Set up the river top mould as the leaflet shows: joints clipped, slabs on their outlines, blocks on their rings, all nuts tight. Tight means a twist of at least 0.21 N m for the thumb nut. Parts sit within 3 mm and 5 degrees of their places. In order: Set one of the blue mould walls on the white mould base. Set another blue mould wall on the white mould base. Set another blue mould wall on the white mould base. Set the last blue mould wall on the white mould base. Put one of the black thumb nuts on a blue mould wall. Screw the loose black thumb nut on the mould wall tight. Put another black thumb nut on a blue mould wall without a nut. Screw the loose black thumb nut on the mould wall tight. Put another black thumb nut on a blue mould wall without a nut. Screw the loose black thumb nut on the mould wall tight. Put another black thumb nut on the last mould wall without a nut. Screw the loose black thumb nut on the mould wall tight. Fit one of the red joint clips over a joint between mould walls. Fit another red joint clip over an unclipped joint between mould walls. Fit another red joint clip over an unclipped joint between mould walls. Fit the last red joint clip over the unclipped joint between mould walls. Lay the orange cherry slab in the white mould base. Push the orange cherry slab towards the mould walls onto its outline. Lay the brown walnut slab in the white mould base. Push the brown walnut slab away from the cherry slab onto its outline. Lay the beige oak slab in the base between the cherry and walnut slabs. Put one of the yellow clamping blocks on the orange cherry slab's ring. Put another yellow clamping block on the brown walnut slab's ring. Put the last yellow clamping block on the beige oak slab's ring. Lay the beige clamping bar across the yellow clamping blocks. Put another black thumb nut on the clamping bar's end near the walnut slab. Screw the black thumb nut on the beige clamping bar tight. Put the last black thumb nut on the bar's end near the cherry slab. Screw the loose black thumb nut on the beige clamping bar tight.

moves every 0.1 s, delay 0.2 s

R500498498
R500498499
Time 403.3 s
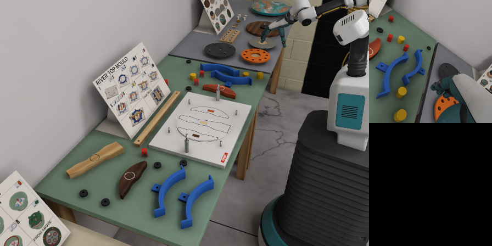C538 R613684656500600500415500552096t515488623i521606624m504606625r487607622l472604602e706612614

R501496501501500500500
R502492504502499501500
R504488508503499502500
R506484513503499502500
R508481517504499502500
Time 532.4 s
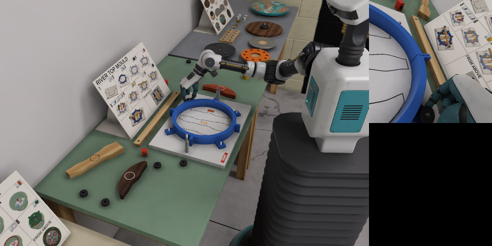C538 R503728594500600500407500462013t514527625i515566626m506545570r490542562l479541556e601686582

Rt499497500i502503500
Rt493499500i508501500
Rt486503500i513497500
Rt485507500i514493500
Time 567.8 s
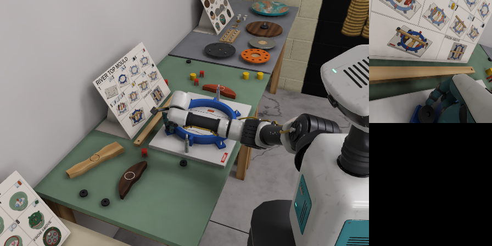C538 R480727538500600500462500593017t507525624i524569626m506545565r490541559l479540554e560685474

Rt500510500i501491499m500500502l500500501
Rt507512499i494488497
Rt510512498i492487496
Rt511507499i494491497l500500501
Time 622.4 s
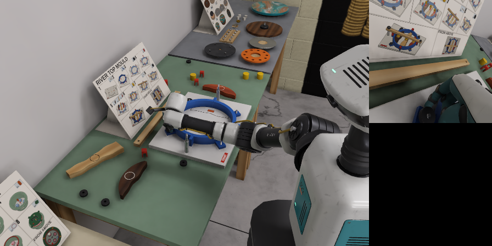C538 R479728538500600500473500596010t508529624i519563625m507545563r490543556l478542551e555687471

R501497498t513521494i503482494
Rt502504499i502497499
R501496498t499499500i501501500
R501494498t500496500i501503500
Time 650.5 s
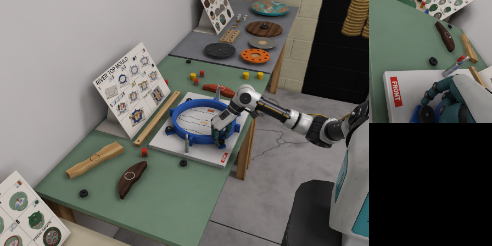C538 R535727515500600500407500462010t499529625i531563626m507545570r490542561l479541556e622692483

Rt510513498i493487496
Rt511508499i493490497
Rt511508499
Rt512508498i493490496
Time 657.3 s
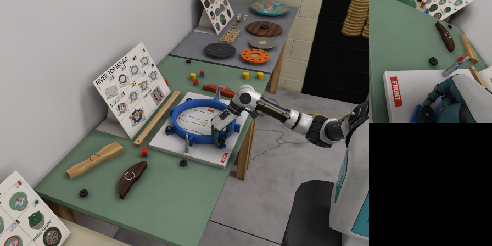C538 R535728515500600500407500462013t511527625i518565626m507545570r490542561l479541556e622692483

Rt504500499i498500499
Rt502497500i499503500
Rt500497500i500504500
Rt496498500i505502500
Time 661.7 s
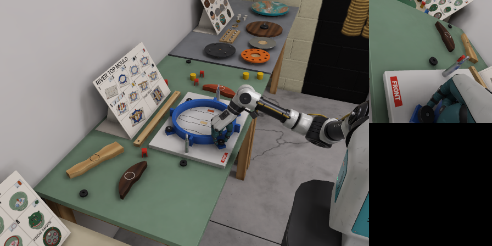C538 R535728515500600500407500462017t515525625i515568626m507545570r490542561l479541556e622692483

Rt484506500i514494500
Rt488508499i511493499
Rt496509499i503491499
Rt505511499i496489498
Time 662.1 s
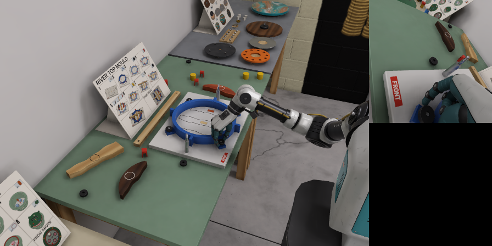C538 R535728515500600500407500462011t500529625i530564626m507545570r490542561l479541556e622692483

Rt509513499i493487497
Rt511508500i494490497
hold
Rt511507499i494491497
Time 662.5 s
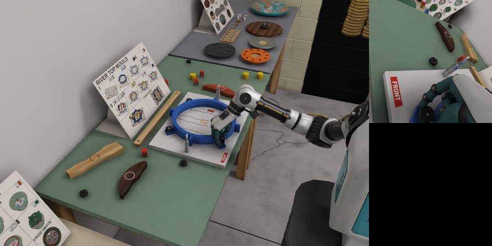C538 R535727515500600500407500462003t501534625i529559626m507545570r490542561l479541556e622692483

Rt511508498i493491496
Rt512508497i493491496
Rt512510497i493490496
Rt512511497i494489496
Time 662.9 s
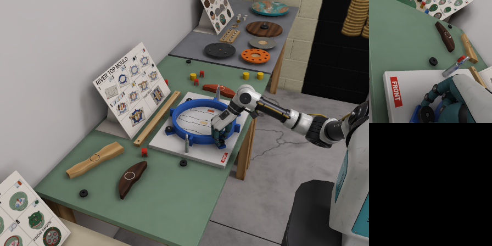C538 R535728515500600500407500462009t506530625i523563626m507545570r490542561l479541556e622692483

Rt511512496i495488496
Rt510513496i497487496
Rt504500500i497500500
Rt502497500i498503500
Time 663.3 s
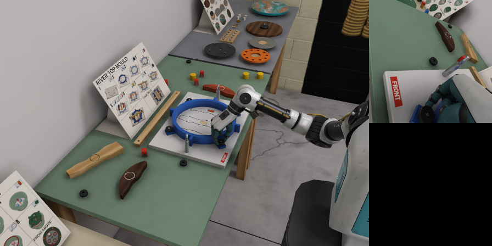C538 R535728515500600500407500462012t514527625i516565626m507545570r490542561l479541556e622692483

Rt501496500i500504500
Rt497498499i503503499
Rt490500500i509500500
Rt485505500i514496500
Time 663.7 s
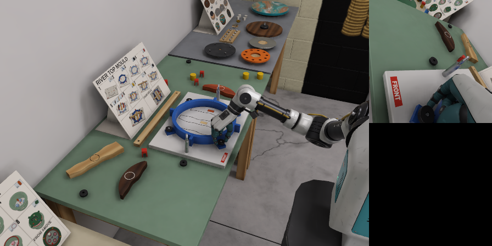C538 R535728515500600500407500462018t514524625i517569626m507545570r490542561l479541556e622692483

Rt486507500i514493500
Rt493509500i507492500
Rt502511499i499490498
Rt509513499i494487497
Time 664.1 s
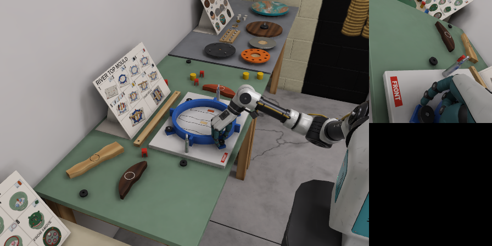C538 R535728515500600500407500462009t499530625i532563626m507545570r490542561l479541556e622692483

Rt510512498i493487496
Rt511507499i494490497
Ri494491497
Rt511507498i493491496
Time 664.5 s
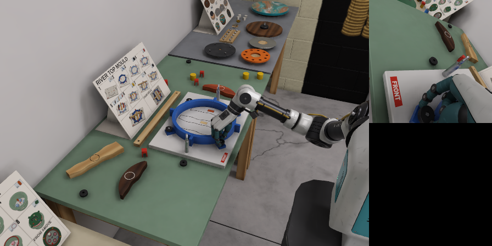C538 R535728515500600500407500462004t502533625i529560626m507545570r490542561l479541556e622692483

Rt512508498i493491496
Rt513509497i493490496
Rt513511497i493489496
Rt512512497i494488496
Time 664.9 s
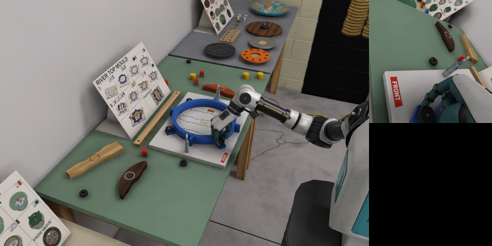C538 R535728515500600500407500462010t507529625i523564626m507545570r490542561l479541556e622692483

Rt510514496i495488496
Rt509515496
Rt503499500i498502500
Rt502496500i500504500
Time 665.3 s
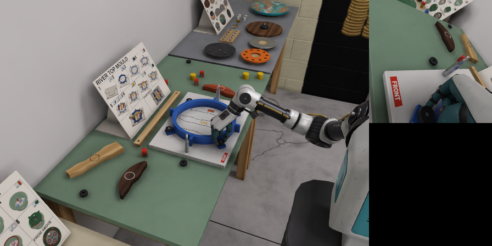C538 R535728515500600500407500462013t514527625i515566626m507545570r490542561l479541556e622692483

Rt499496500i502504500
Rt493499500i507501500
Rt487503500i513497500
Rt484507500i514493500
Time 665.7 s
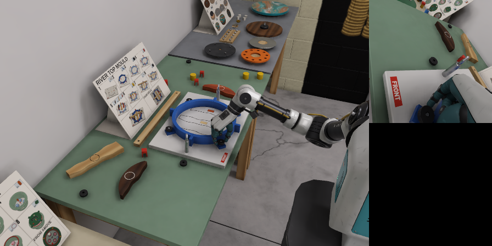C538 R535728515500600500407500462019t513523625i518570626m507545570r490542561l479541556e622692483

Rt490508499i510492499
Rt499510499i502491499
Rt507512499i495489498
Rt509513499i492487497
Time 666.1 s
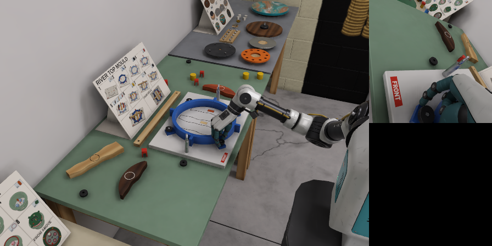C538 R535728515500600500407500462006t499532625i532561626m507545570r490542561l479541556e622692483

Rt511508500i493489497
Rt511508499i494490496
Rt512508498i494490496
Rt512509498i493490496
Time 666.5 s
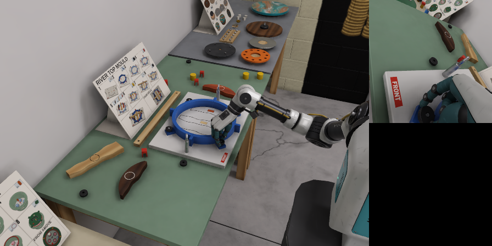C538 R535727515500600500407500462006t502532625i528562626m507545570r490542561l479541556e622692483

Rt512510497i493489496
Rt512511497i494489496
Rt511512496i494488495
Rt510513496i495487496
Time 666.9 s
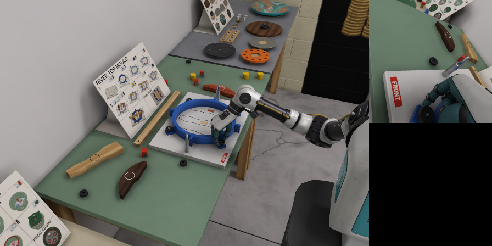C538 R535728515500600500407500462011t509529625i522565626m507545570r490542561l479541556e622692483

hold
Rt502499500i498500500
Rt500496500i499503500
Rt500496500i500504500
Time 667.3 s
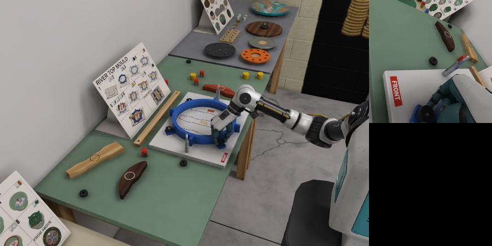C538 R535728515500600500407500462014t515527625i515567626m507545570r490542561l479541556e622692483

Rt495498499i504502499
Rt489501500i510499500
Rt485505500i515495500
Rt487507500i513493500
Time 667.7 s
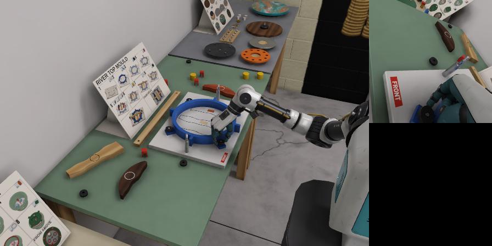C538 R535728515500600500407500462018t510524625i520569626m507545570r490542561l479541556e622692483

Rt495509499i506492499
Rt503511499i497490498
Rt509513499i493487497
Rt511508500
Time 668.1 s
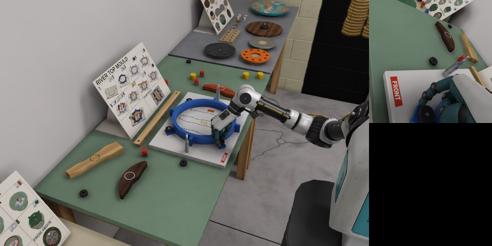C538 R535728515500600500407500462004t500533624i531560625m507545570r490542561l479541556e622692483

Ri494491497
Rt511507499
Rt511508498i493491496
Rt511509497i493490496
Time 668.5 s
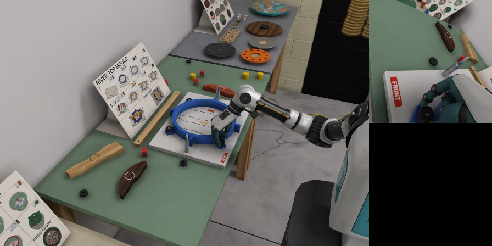C538 R535727515500600500407500462005t503533625i528561626m507545570r490542561l479541556e622692483

Rt512509497i493490496
Rt512511497i494489496
Rt511512496i495488496
Rt509513496i496488496
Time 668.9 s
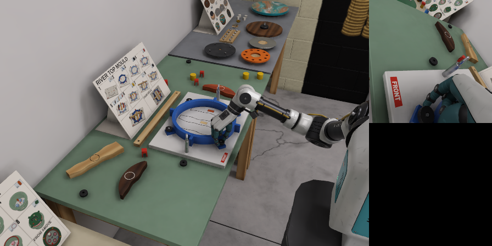C538 R535728515500600500407500462011t511528625i520565626m507545570r490542561l479541556e622692483

Rt504500500i496500500
Rt502497500i498503500
Rt501496500i500504500
Rt498497499i502503499
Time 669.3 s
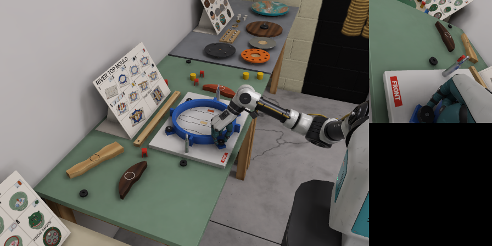C538 R535728515500600500407500462014t515526625i515567626m507545570r490542561l479541556e622692483

R500499499t491499500i508501500
Rt486504500i513497500
Rt485507500i514493500
Rt492509500i509492500
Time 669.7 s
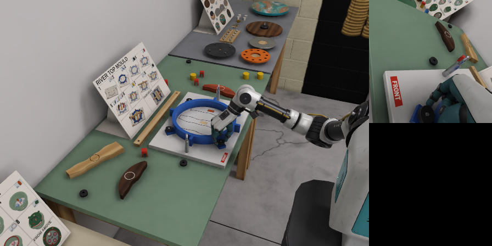C538 R535728515500600500407500462016t504525625i526567626m507545570r490542561l479541556e622692483

Rt500510500i501491499
Rt508513499i495488497
Rt510513498i493487496
Rt511507499i494490497
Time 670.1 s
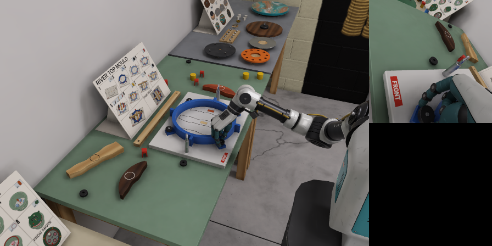C538 R535728515500600500407500462003t501534625i530560626m507545570r490542561l479541556e622692483

Ri493491497
Rt511507499
Rt511508498i493491496
R501498499t512509497i493490496
